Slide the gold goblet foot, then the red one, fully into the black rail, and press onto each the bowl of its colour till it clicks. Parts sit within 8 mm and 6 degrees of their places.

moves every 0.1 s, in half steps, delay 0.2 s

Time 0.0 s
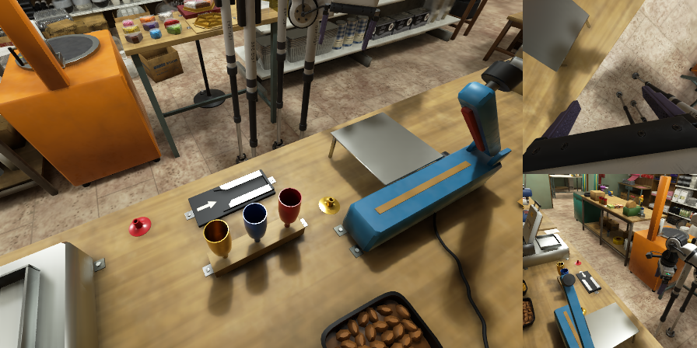C551 R554580430493600495403494522110e619553492

hold
B500498500
B500493500
B500486500
B500478500
B500472500
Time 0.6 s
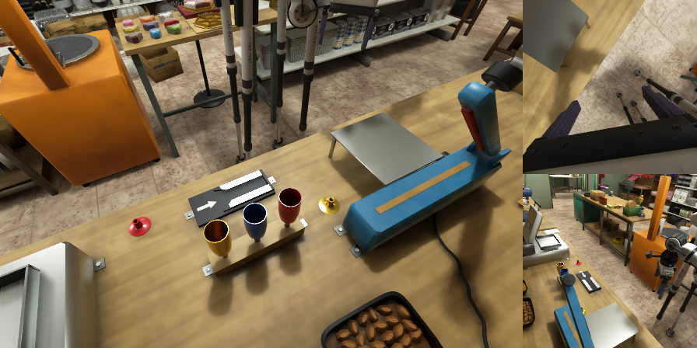C551 R552580430492600495403494522110e618553491

B500466500
B500462500
B500459501
B500457501
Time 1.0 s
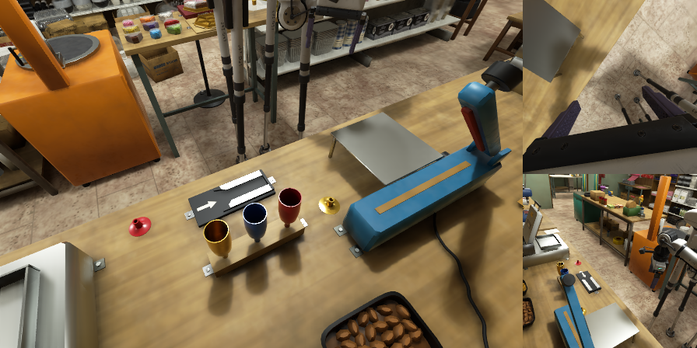C551 R542580424492600495403494522110e609553486

B500457500
B500458500
B500460500
B500463500
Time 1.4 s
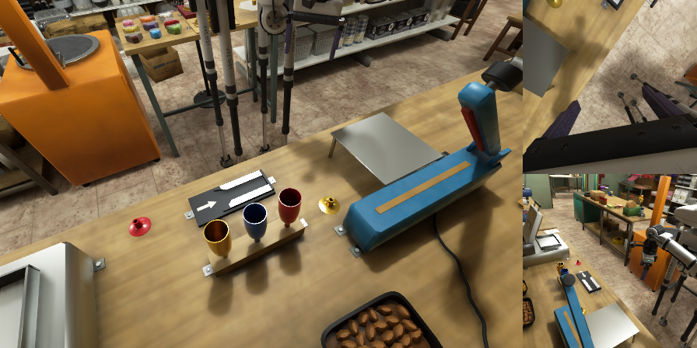C551 R527580416493600495403494522110e594553479

B500468500
B500475500
B500481500
B500488500
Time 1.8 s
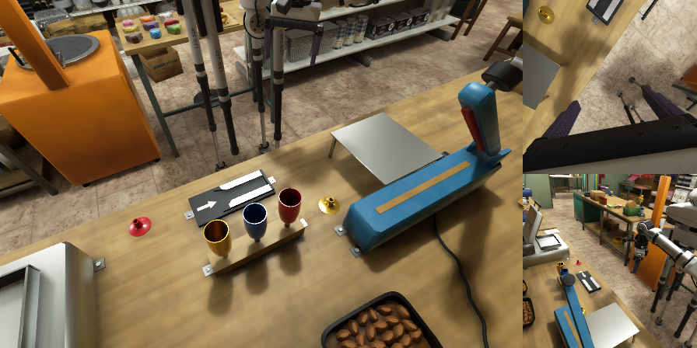C551 R514580409493600495403494522110e580553472

hold
hold
hold
hold
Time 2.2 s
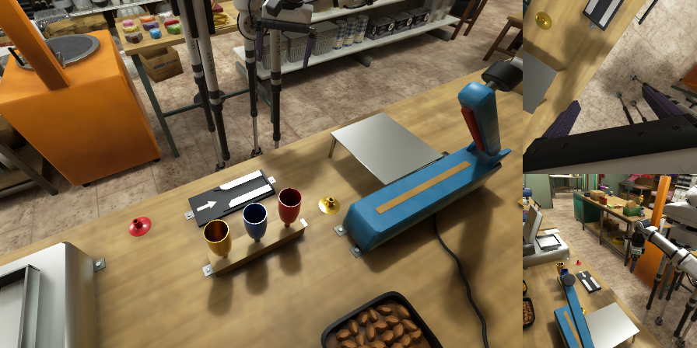C551 R510580407493600495403494522110e575553469

hold
hold
hold
R503506492498498498500e500494506
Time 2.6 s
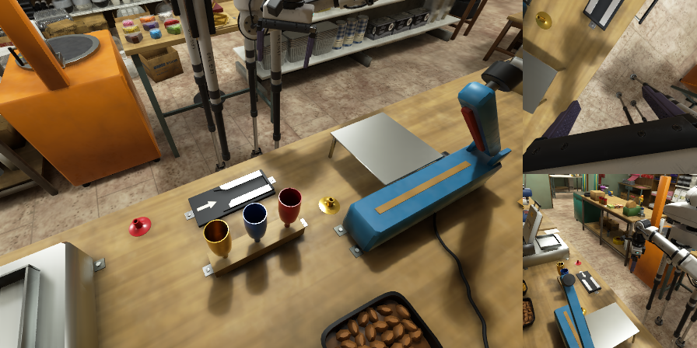C551 R510580408493600495403494522110e576553469

R509516481494494498491e497488512
R519530462490488495500
R528542444483484493481
R535554427479480493500
R540562419475478494476
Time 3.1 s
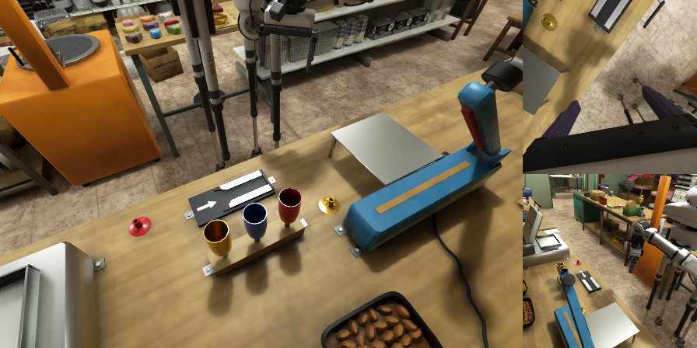C551 R512583404495599491402496518110e575552471

R542566415473476492500
R542564415473476492490
R542564413471476494500
R542564413472476496491
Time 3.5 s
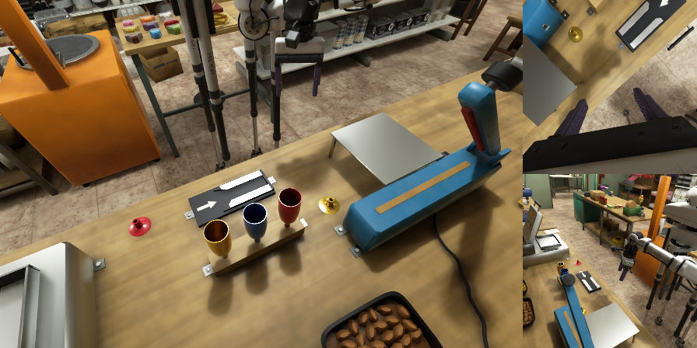C551 R520595388502597476400503503082e576556470

R542564415470478496500e505546480
R542564415470478496491
R542564415470478496500
R542562415470478498493
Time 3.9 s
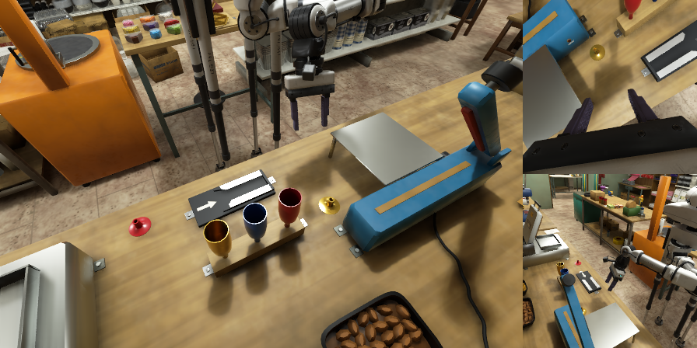C551 R529607371511591459401506486063e577563466

R537556423472482500500
R531548434476484500497
R523534452482488499500
R514522469488492501500
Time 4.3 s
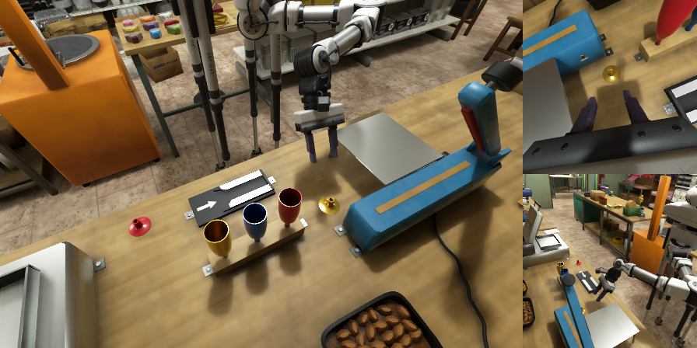C551 R537620355519581445404503472047e578573461

R507510485492496501500
hold
hold
hold
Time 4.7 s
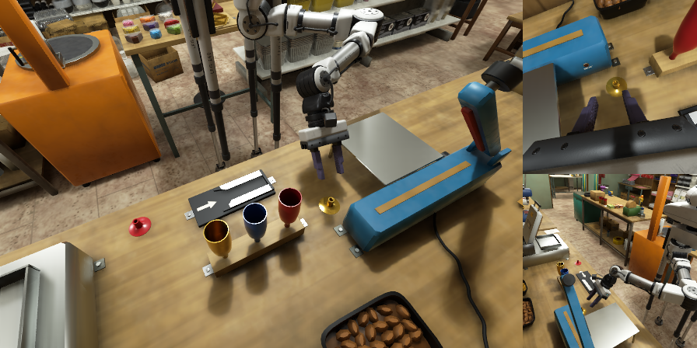C551 R541625348522576439406500466044e577579459

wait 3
R499504492
R501508482500500500497
R499516464
R501524452
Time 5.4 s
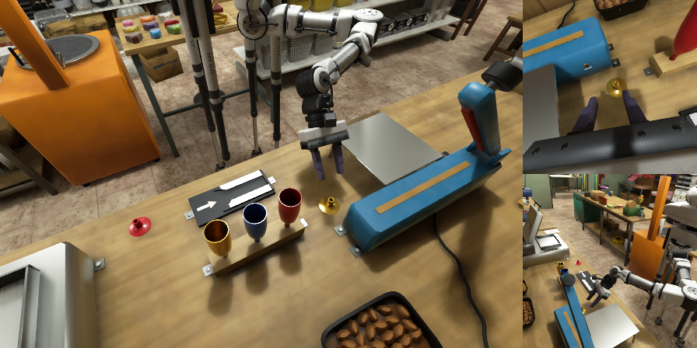C551 R541625347523575438406500465044e577580458

R501528454
R501530464500500500493
R500532476
R503534486
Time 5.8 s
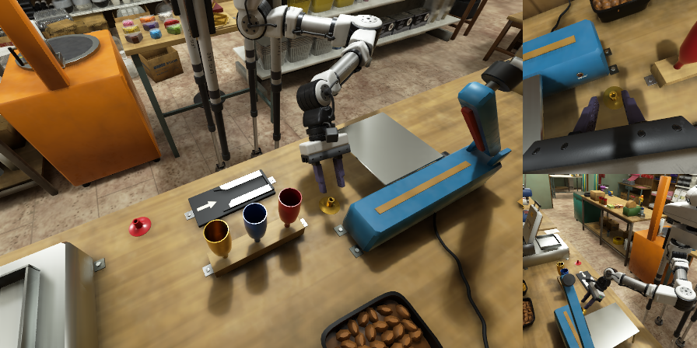C551 R541629339523576438406500465041e575582452

R501530492
R502524496
hold
R500504500500500500497
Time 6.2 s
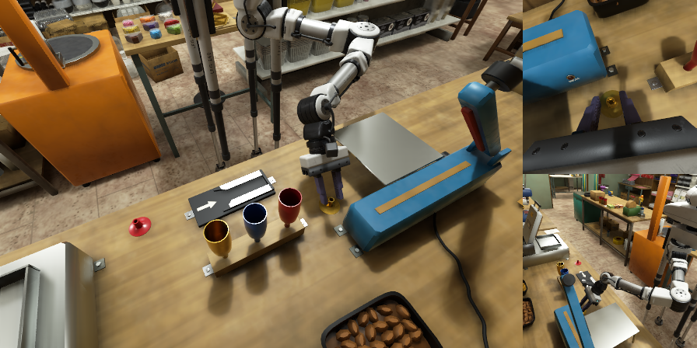C551 R541636335523576439406500465034e573586449

R500500500500500500497
R500500500500500500466
hold
hold
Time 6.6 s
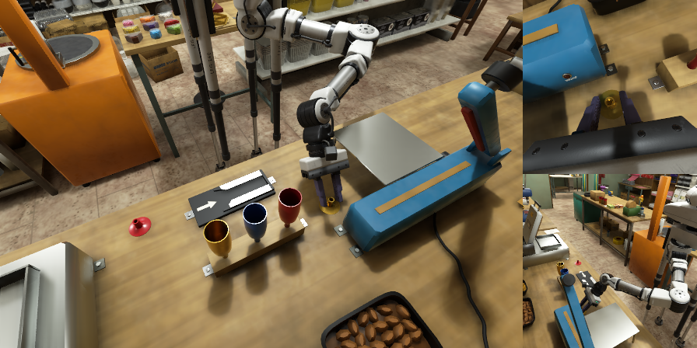C551 R541637335523575438406500465034e573587449

hold
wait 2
R500490500
R498476500
R482456503500502500500
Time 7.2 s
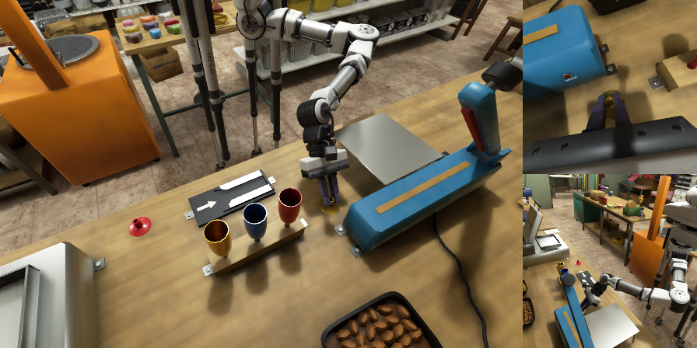C551 R541637335523575438406500465015e573587449

R462444507500504500500
R433450513502506500500e492464478
R409462517500506500500
R393474518500508500500
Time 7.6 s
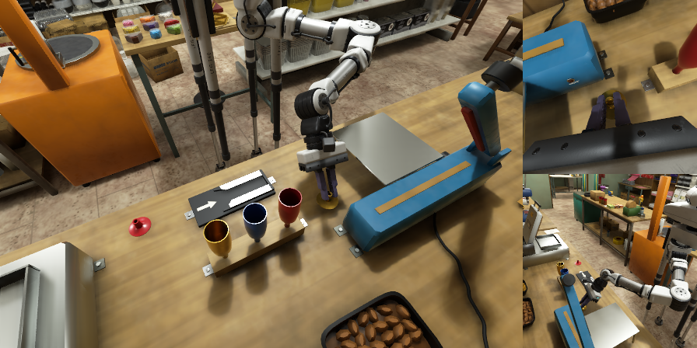C551 R538630336522575438406500467015e573583448

R391476518500508500500
R391482514500508500500
R390490510500508500500
R390498502500508500500
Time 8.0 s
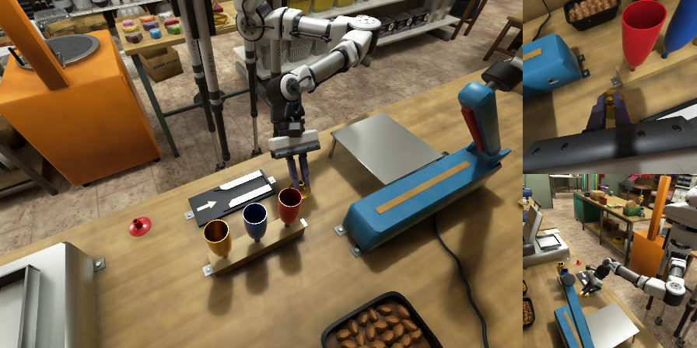C551 R518623339518575437404500472015e569579441

R390504498500508500500
R387510494500508500500
R389514492500508500500
R391520488500510500500
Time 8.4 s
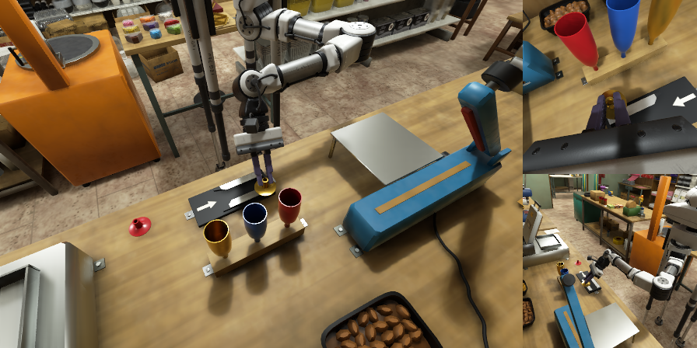C551 R495622340515575436403500477015e561578428

R393522486500510500500e429504435
R403524485500508500500
R415520486500506500500
R439516490
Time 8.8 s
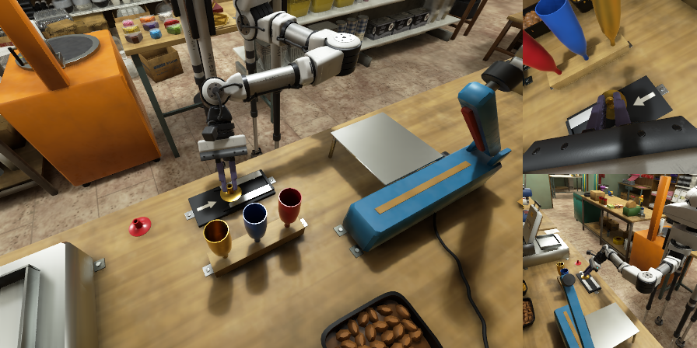C551 R473626337511576435401500483015e548580414

R461510493500504500500
R484504497
hold
hold
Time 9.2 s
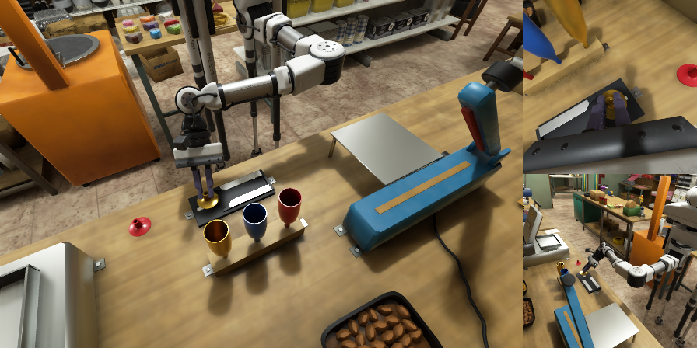C551 R460629335510576435401500486015e537581407

hold
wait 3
R502512500
R506524502
R514534505
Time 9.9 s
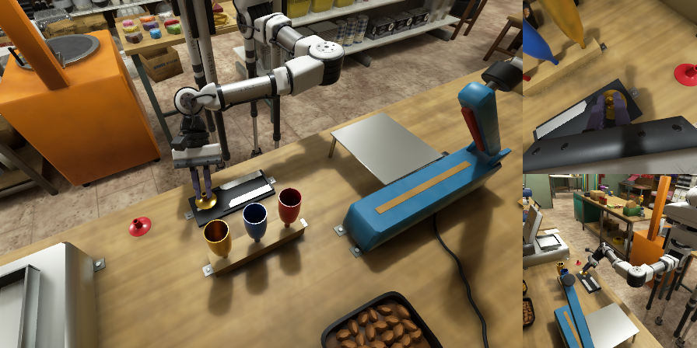C551 R459629335509576435401500487015e537581407

R521532509500500502500
R531522516
R544510523
R554510526
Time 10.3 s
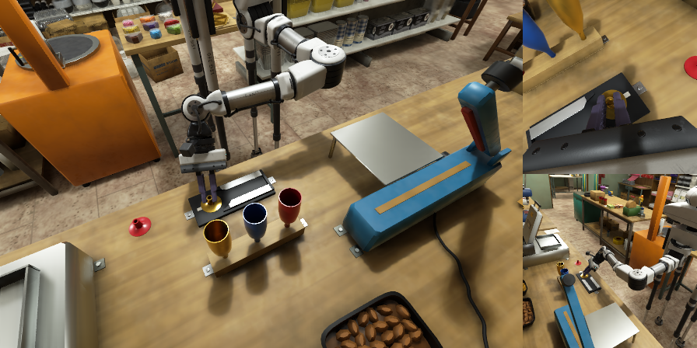C551 R462635336508575435401500487015e539584409

R558508528
R564508531
R569508535
R573508537e561492560
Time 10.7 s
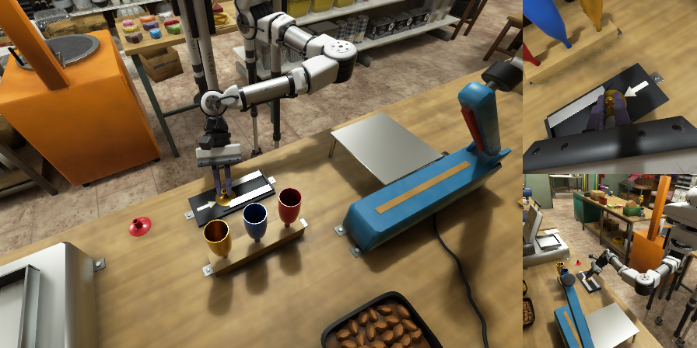C551 R472635341508575434401499487015e548585415

R571508535e552492558
R560508530e546492553
R548506523e535494544
R535506517
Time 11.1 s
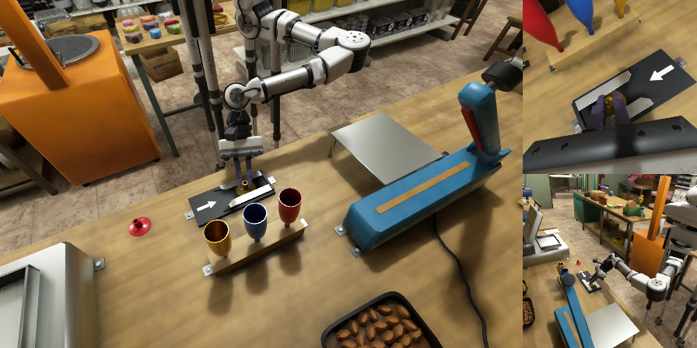C551 R486635348508575435401499487015e559583426

R525506512
R515506507
hold
hold
